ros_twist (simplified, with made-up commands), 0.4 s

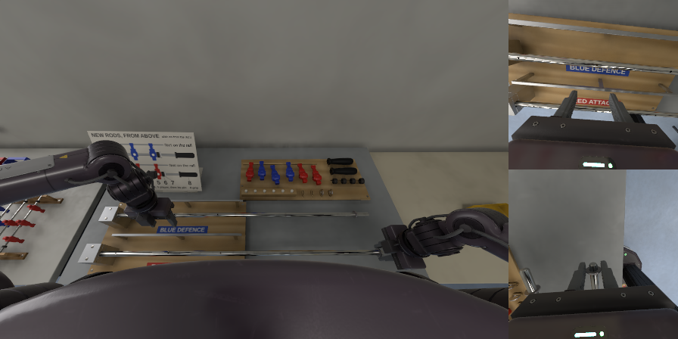R 218 -419 84, 0 0 -100, -100 0 0, 27. L 297 297 140, -13 0 -99, 0 -100 0, 60. Base. Head 0 56. Camera 124 -1 712, 56 0 -83, 0 -100 0

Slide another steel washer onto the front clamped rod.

right_twist: {linear: {x: -0.001, y: 0.081, z: 0.001}, angular: {x: 0.00, y: 0.00, z: 0.00}}
right_gripper: {position: 0.019}
left_twist: {linear: {x: 0.000, y: 0.001, z: 0.000}, angular: {x: 0.00, y: 0.00, z: 0.00}}
left_gripper: {position: 0.060}
cmd_vel: {linear: {x: 0.000, y: 0.000}, angular: {z: 0.000}}
head: {pan: 0.00, tilt: 0.00}
